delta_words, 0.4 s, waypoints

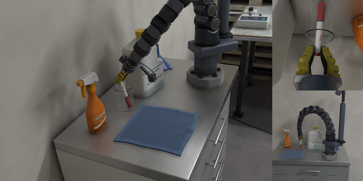R -102 507 1007, -53 79 31, -52 -1 -85, 10. Camera 638, -4 49 87, 100 9 0

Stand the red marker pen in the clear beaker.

R down 1 tipaway 0 open 30
